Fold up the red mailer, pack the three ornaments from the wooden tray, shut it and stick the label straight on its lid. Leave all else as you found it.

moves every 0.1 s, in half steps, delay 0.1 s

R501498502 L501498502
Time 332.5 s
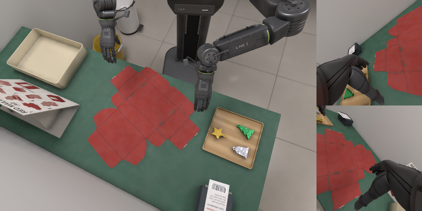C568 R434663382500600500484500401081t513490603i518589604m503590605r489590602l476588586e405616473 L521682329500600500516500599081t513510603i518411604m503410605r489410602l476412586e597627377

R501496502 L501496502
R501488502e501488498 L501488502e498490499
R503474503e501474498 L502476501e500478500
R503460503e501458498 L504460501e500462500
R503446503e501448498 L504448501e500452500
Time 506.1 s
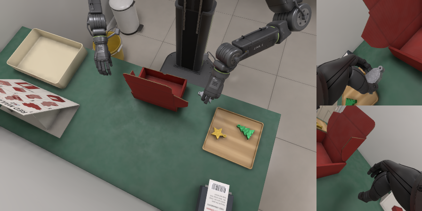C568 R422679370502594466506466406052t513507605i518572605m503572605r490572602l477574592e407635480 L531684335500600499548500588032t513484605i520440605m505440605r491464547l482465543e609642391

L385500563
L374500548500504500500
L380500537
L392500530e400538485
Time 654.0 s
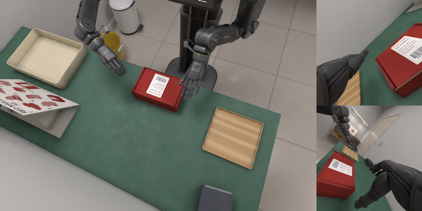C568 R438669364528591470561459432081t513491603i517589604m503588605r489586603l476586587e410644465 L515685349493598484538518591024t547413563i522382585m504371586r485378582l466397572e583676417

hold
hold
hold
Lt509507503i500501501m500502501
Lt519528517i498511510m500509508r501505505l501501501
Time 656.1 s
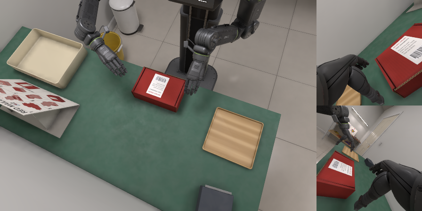C568 R438669364528591470561459432081t513489603i518589604m503590605r489590603l477585587e410644465 L515685349493598484538518591081t513511603i517411604m504410605r490410602l476412586e583676417

done
